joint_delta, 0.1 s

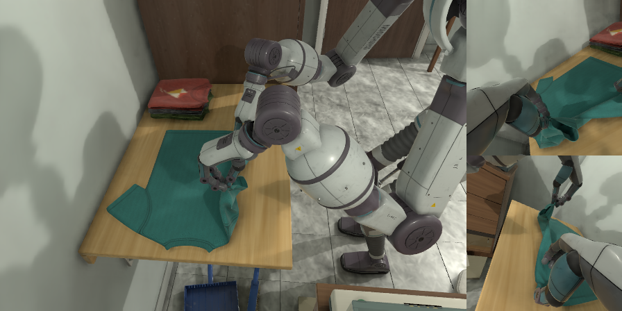R joints 44 13 -40 119 35 -87 -12, 529 108 821, 0 -1 -100, 41 91 -1, 58, tips 21 18 153, 30 97 154, 6 97 154. L joints 28 19 17 133 23 -102 3, 558 371 916, 1 0 -100, -100 -6 -1, 0, tips 21 -53 151, 30 -70 155, 6 -62 151. Torso joints 464. Base. Camera 423 820 1491, 16 -67 -72, -98 -16 -7

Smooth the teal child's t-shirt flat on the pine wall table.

R500501503499501501500501t500500500i500500500m500500500 L504500494497498500501500t503479491i499519492m500501500 B499500501
